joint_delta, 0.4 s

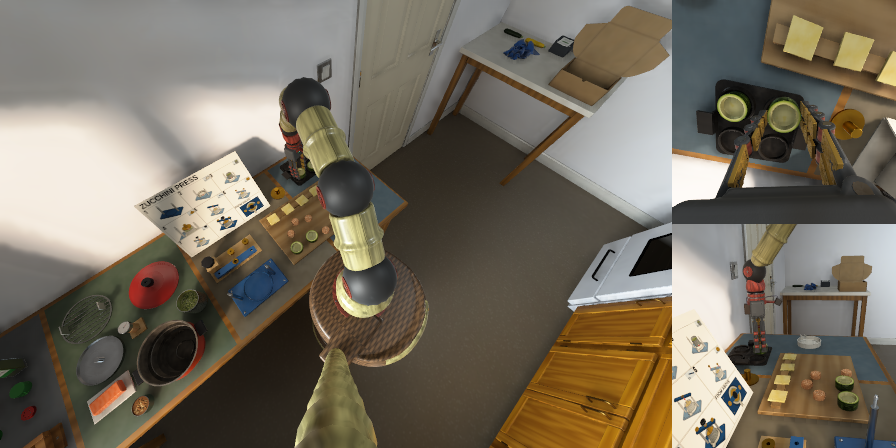R joints 26 44 26 69 0 41 -35, 646 -297 73, -1 1 -100, -16 99 1, 52. Torso joints 375. Base. Camera 22 140 986, 28 -33 -90, -75 -66 0

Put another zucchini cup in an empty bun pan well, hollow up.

R499525489472504508488496 B500500500
